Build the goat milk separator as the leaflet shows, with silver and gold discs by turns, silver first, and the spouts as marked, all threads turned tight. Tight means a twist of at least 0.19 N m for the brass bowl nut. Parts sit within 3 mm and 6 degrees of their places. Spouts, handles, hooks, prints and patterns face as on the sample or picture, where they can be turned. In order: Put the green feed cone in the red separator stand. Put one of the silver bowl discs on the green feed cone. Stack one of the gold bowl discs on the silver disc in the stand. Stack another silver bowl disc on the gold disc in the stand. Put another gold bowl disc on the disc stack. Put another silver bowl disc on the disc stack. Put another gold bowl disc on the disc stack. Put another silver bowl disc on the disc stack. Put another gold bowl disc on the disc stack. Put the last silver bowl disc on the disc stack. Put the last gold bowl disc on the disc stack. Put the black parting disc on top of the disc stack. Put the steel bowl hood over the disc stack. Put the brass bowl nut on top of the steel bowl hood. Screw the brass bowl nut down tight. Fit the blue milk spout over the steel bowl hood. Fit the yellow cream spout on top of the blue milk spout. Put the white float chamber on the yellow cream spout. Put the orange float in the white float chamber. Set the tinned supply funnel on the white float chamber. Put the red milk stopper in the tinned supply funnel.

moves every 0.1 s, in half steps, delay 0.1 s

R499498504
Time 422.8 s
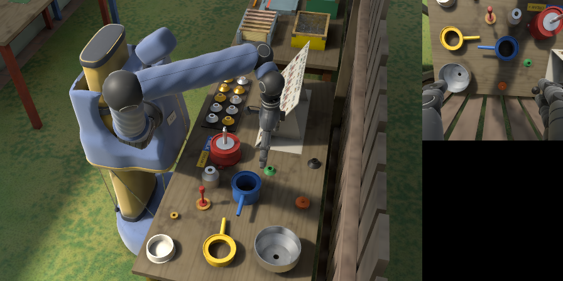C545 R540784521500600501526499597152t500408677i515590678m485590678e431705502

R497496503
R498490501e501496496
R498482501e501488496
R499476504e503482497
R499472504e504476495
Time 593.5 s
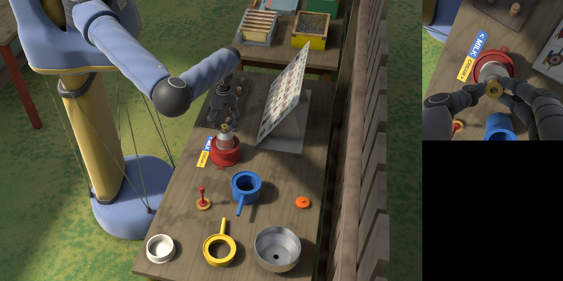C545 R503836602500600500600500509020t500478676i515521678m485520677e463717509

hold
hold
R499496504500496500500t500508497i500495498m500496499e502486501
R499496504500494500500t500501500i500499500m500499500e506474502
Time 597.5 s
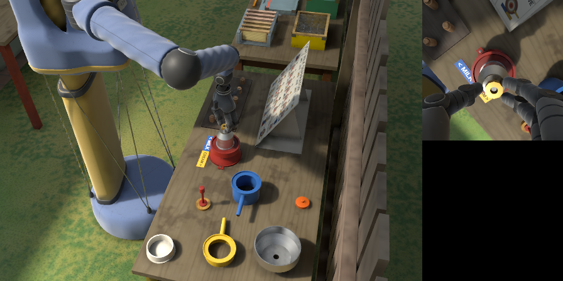C545 R503836603500600500560500420033t500472677i515527678m485527678e472696515

R498496501500502500500t500506500i500495500m500496500
R498496501500504500500
R499498504500506500500m500496500
R499498504500508500500t500500499i500495500m500496500
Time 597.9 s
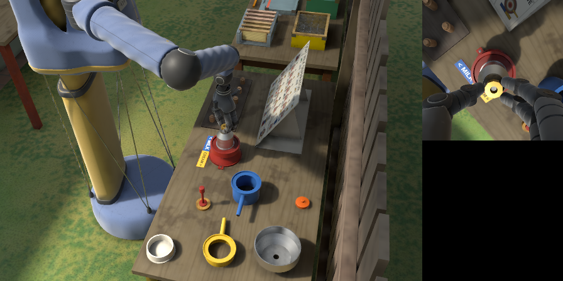C545 R503836603500600500558500418025t500476677i515523678m485523678e472696515

R499498502498510499500i500500499m500496500
R498498501498514499500t500507498i500496499m500497499
R497498503500538500500t500514496i500493498m500494498e497504497
R499496504500564500500t500518494i500489497m500491497
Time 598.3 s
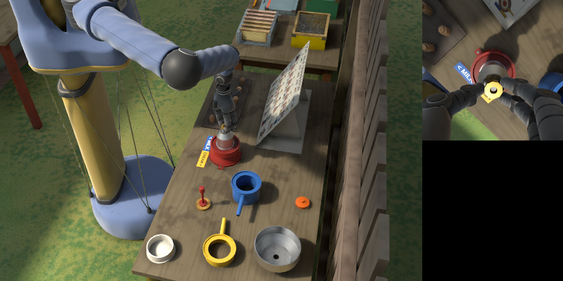C545 R503836603500600500545500411022t500477676i515522678m485521678e472696515

R499496502501584498500i500489496m500490496
R499498502501592498500t500516494i500488496e490516491
R499498502500598500500
R499496502500600500500m500491497
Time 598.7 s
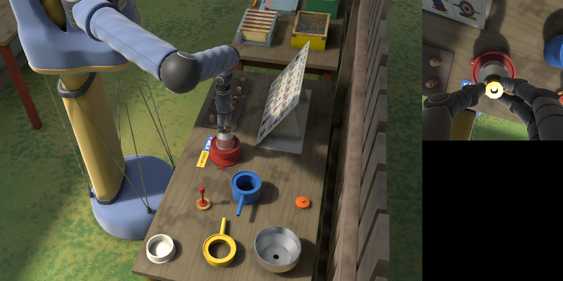C545 R504836603500600500492500400020t500478676i515521678m485520677e471698514

R499496502500600500500e492514492
R500496500500598500500
R500496500500598500500
R498496501500598500500
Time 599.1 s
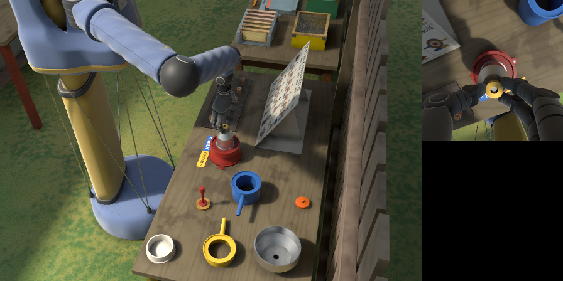C545 R504836603500600500428500430020t500478676i515521678m485521677e470701513

R498498501498598499500e495512495
R498498501498600499500
R498496501500600500500e493508496
R496496501500600500500
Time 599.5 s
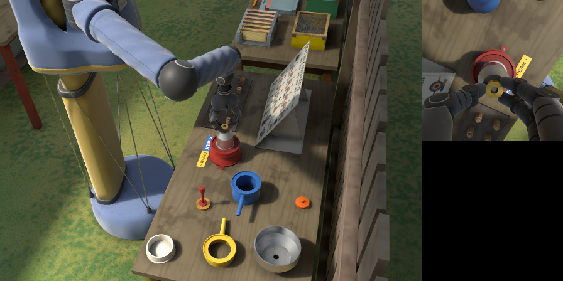C545 R504836602500600500400500494020t500478676i515521678m485520677e469704512

R496496501500598500500
R496496501500598500500e489514493
R496498501500598500500
R495496503500598500500
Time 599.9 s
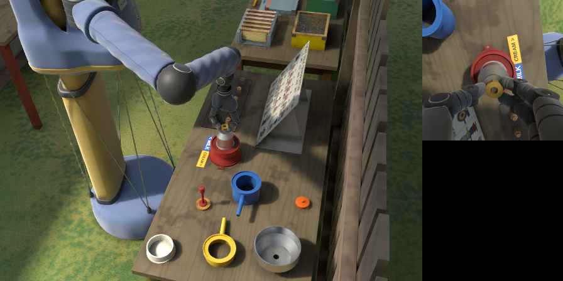C545 R504836602500600500421500561020t500478676i515521678m485520677e468706511

R495496503500600500500e489514493
R495498503498600499500
R497496503498600499500e495506495
R496496505500598500500
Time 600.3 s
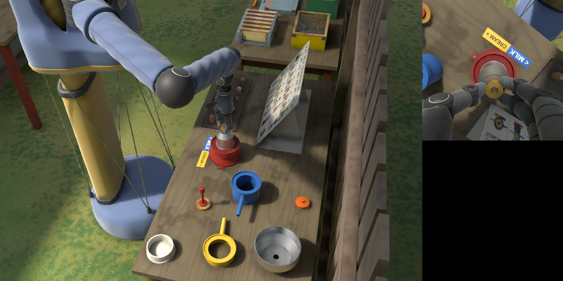C545 R504836601500600500489500599020t500478676i515521678m485520677e466709510

R496496505500598500500
R496496505501598498500e489514493
R496496505501598498500
R496496505500600500500e491510493
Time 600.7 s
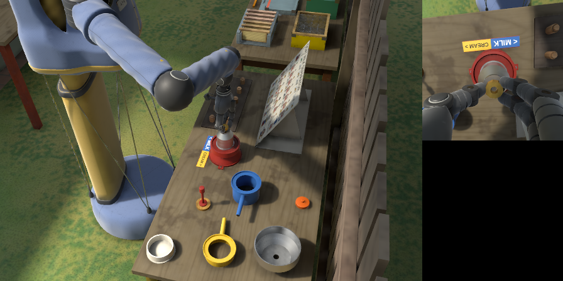C545 R503836601500600500556500583020t500478676i515521678m485520677e465712509

R496496505500600500500
R498496506500598500500e495506496
R498496506500598500500
R498496506500578500500
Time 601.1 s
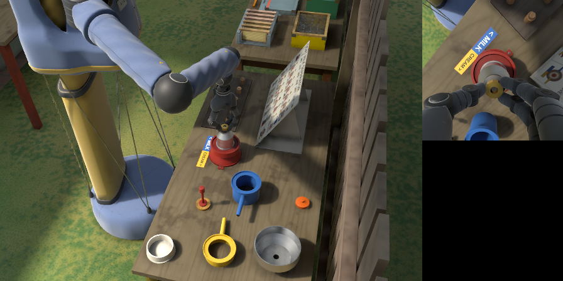C545 R503836602500600500597500526020t500478676i515521678m485520677e465714509

R499496504500540500500
hold
hold
R499496504501498498500t500512496i500491497m500493498
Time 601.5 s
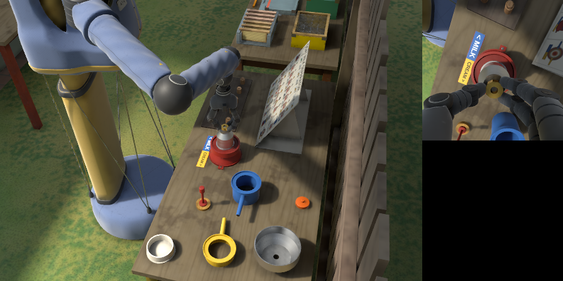C545 R503836602499600500600501508020t500478676i515521678m485520677e464715509

R499496504501494498500t500504499i500497499m500498499
R499496504498492499500t500499500i500501500m500501500
R499496504498486499500t500498500i500502500m500502500
R499498502500466500500t500497500i500503500m500503500
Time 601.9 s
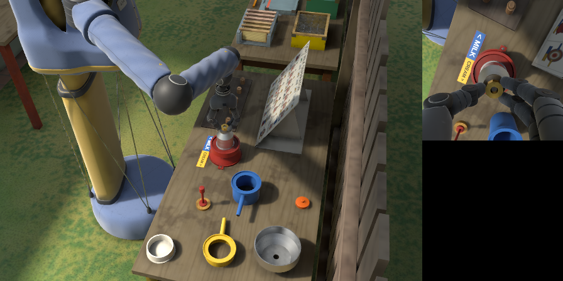C545 R503836602500600500599500514024t500476677i515523678m485522677e465715509

R499498502500440500500t500497500i500504500m500504500e497494497
R500498500500418500500i500503500
R500496500500406500500t500498499e500488500
R498498501500402500500m500500499
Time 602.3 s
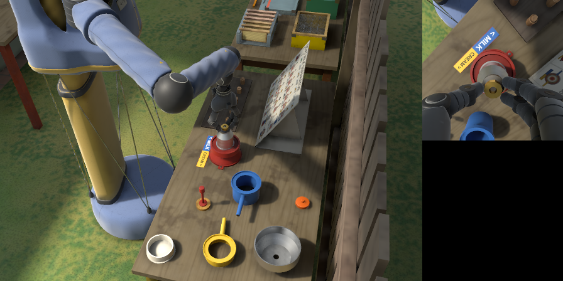C545 R503836602500600500584500555030t500473677i515526678m485526677e465713509

R499496502500400500500t500499500m500501500e500490500
R499498502500400500500i500501500
R499496502500402500500m500501501e500490500
R499498502500402500500m500501501
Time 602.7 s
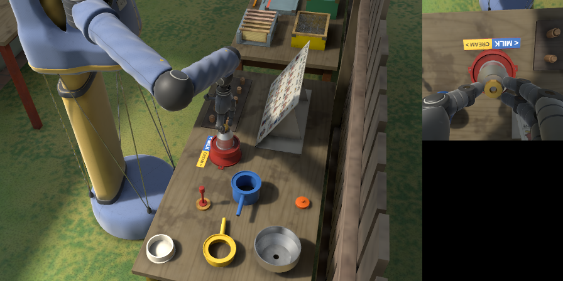C545 R504836602500600500527500596032t500472677i515527678m485526677e465711510

R501496502500400500500e503488503
R499498504498400499500
R499496504498400499500e505488504
R499496504500402500500
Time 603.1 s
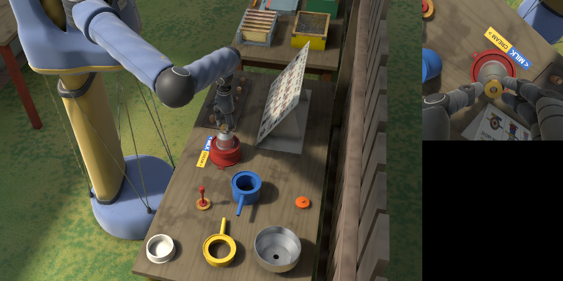C545 R504836602500600500449500586033t500472677i515527678m485527678e467708511

R499498502500402500500e501488502
R498498501500402500500
R499496504500400500500
R496498505500400500500e502488501
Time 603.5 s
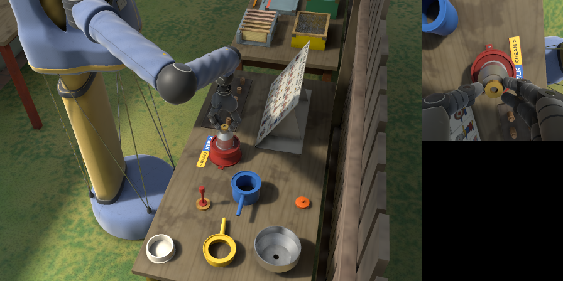C545 R504836602500600500405500531033t500472677i515527678m485527678e468706511

R499498504500402500500
R499496504500400500500
R497496503500400500500
R497496503500400500500e504484501
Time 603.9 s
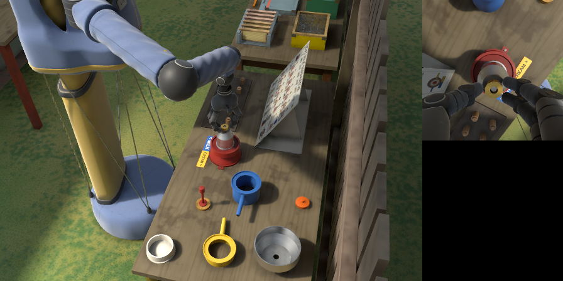C545 R504836602500600500405500470033t500472677i515527678m485527678e469704512

R497498503500402500500
R496496505500400500500
R495496503500400500500e502490501
R498496501500400500500
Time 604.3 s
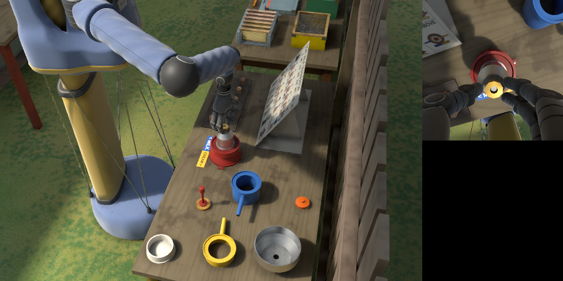C545 R504836603500600500456500410033t500472677i515527678m485527678e471700514

R498498501500402500500e500486500
R495498503500402500500
R495496503500402500500
R498496501500400500500e500486500
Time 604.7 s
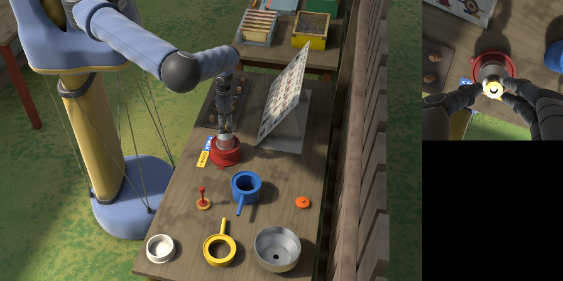C545 R503836603500600500517500401033t500472677i515527678m485527678e471698514

R498498501500418500500
R499498502500456500500
hold
hold
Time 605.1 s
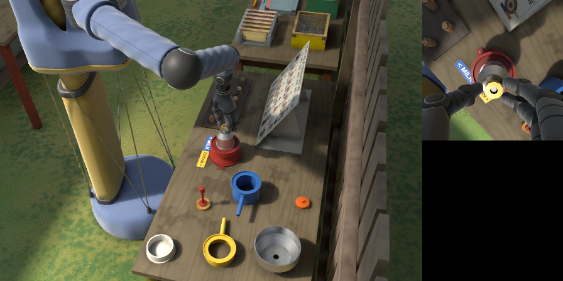C545 R503836603500600500560500420033t500472677i515527678m485527678e472696515

hold
R497496503500502500500t500505500i500495500m500495500
R497496503500504500500
R497498503500506500500t500505500m500495500
R498498501500508500500t500501500i500495500m500495500
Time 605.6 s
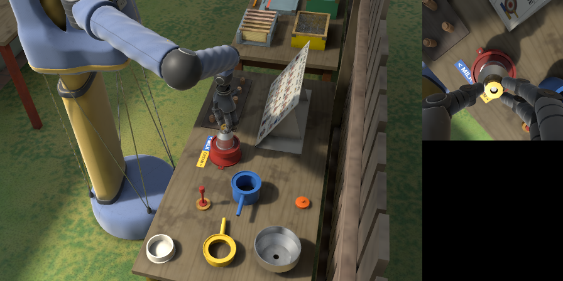C545 R503836603500600500558500419026t500475677i515524678m485524678e472696515

R499498502498510499500t500503499i500498499m500497499
R499498502498516499500t500509497i500494498m500493498
R499498504500538500500t500516494i500491496m500490496
R499498504501562498500t500516494i500490497m500489496
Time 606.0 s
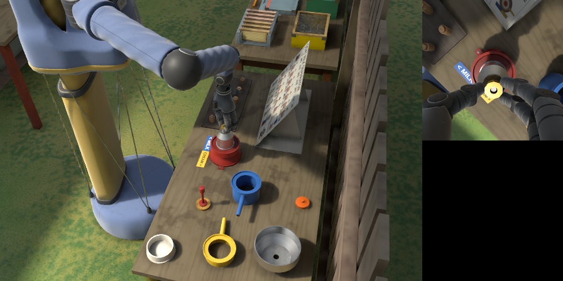C545 R503836603500600500549500413023t500476677i515522678m485521678e472697515

R499496502501582498500t500516494i500489497m500489496e493510494
R499496502500594500500
R499496502500598500500
R499496502500598500500e492514492
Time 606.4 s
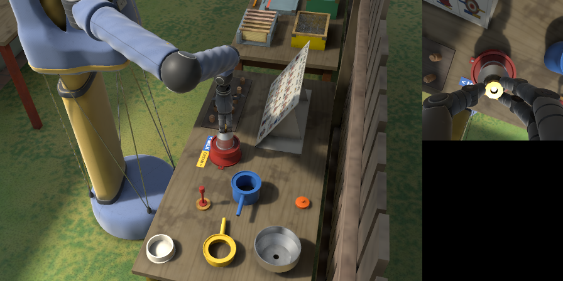C545 R504836603500600500491500400020t500478676i515521678m485521678e471700514

R499496502500598500500
R499496502500600500500
R498496501500600500500e490512491
R498496501500600500500
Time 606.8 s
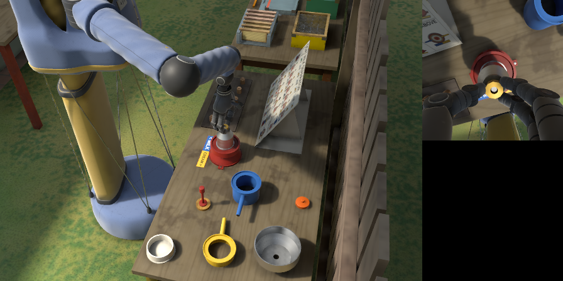C545 R504836603500600500435500424020t500478676i515521678m485521678e470702513

R498496501498598499500
R498496501498598499500e492514492
R498496501500598500500
R498496501501600498500e487512488
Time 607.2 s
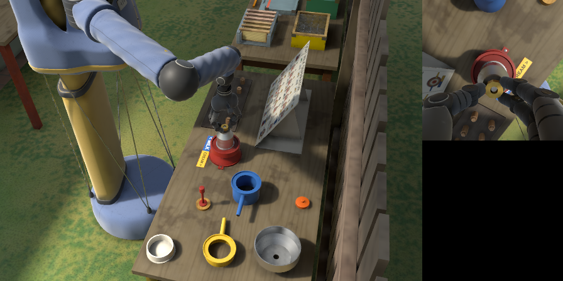C545 R504836602500600500400500494020t500478676i515521678m485520677e469705512

R498496501501600498500
R498496501500598500500
R497496503500598500500e491514493
R497496503500598500500
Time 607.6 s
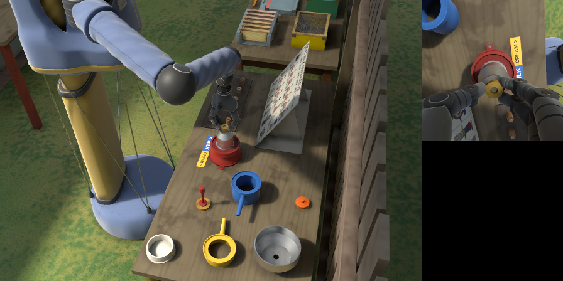C545 R504837602500600500421500561020t500478676i515521678m485520677e467708511

R497496503500600500500e493510496
R495496503500600500500
R497496503500598500500
R497496503500598500500e491508493
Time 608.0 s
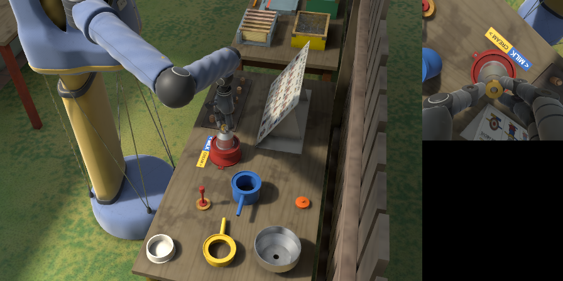C545 R504837601500600500481500598020t500478676i515521678m485520677e466710510

R497496503500600500500
R496496505498600499500
R496496505498598499500e495514496
R496496505500598500500
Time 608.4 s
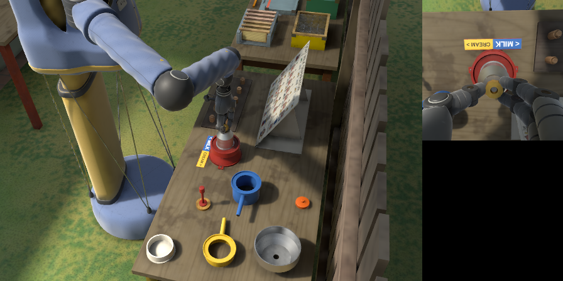C545 R503837602500600500542500591020t500478676i515521678m485520677e465712510

R499496504501600498500e489510493
R499496504501600498500
R498496506500598500500e493512496
R499496504500576500500
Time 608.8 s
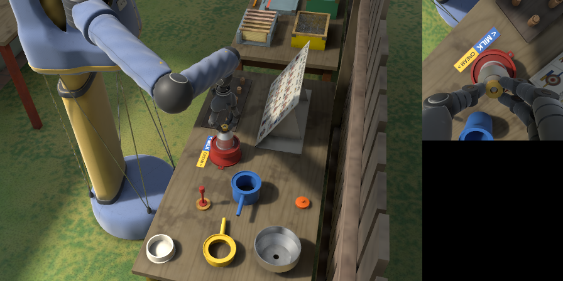C545 R503837602500600500594500533020t500478676i515521678m485520677e464715509

R499496504500540500500
hold
hold
R499496502498496499500t500511496i500492497m500493498
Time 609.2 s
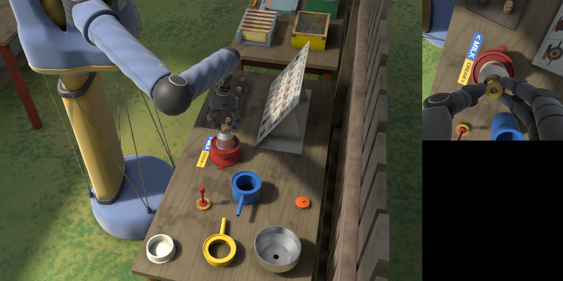C545 R503837602500600500600500507020t500478676i515521678m485520677e464715509

R499496502498494499500t500504499i500497499m500497499
R499496502500494500500t500499500i500501500m500501500
R499496502500488500500t500498500i500502500m500502500
R499498502500466500500t500497500i500503500m500504500e499492498
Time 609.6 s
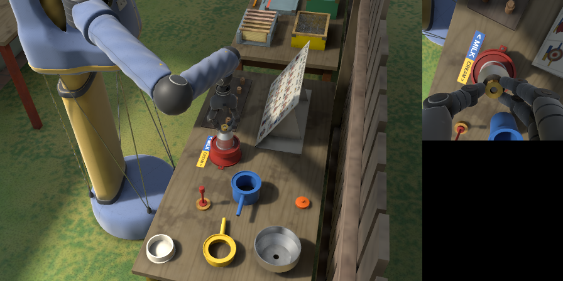C545 R503837602500600500599500511023t500476677i515522678m485521678e464715509

R498498501500440500500t500497500i500504500m500504500
R498496501500418500500
R498498501500406500500t500499499e497494497
R499498502500402500500m500501500
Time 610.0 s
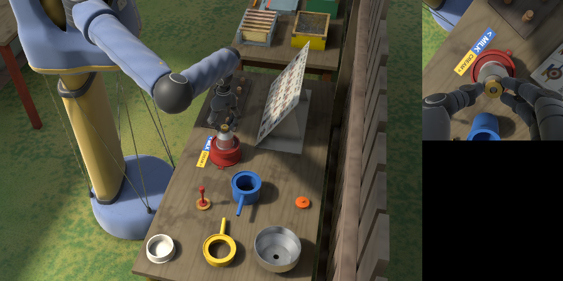C545 R503836602500600500584500555030t500473677i515526678m485525678e465713509

R499498502500402500500t500499500i500501500m500501500e502486501
R499496502500400500500m500501500
R499496502500400500500m500501500
R499496502500400500500e501492502
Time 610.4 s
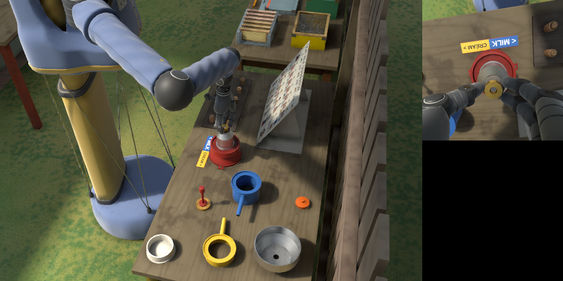C545 R504836602500600500528500596032t500472676i515527678m485526678e466711510

R499498502498400499500
R499498502500402500500
R499498504500402500500e502486501
R499496504500400500500
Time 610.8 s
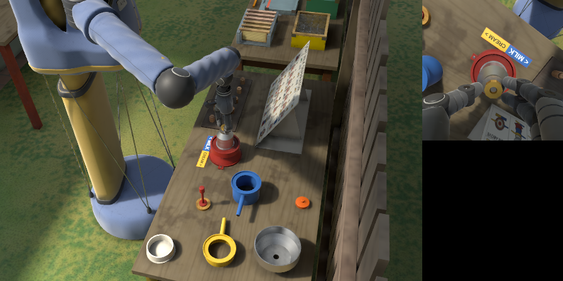C545 R504837602500600500466500594033t500471677i515527678m485527678e466709510

R501496504500400500500
R499498504500400500500
R499496504500402500500e502490501
R499496504500400500500
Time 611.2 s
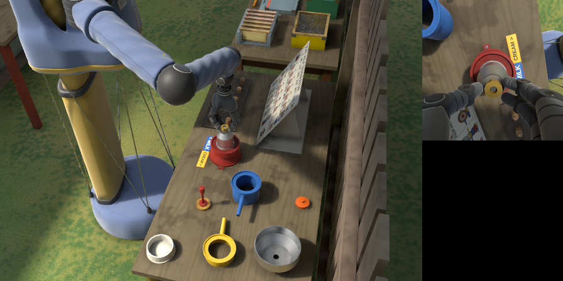C545 R504837602500600500408500540033t500471677i515527678m485527678e468706511

R499496504500400500500e503486503
R497498503500402500500
R497498503500402500500e503486503
R495500503500400500500
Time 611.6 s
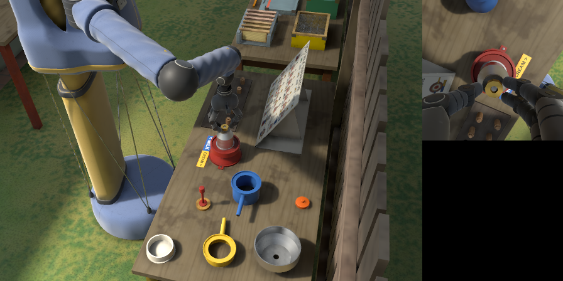C545 R504837602499600500405500470033t500471677i515527678m485527678e470703513

R497494503501400498500
R495496503500402500500e502488501
R495498503500402500500
R499496504500400500500e503486503
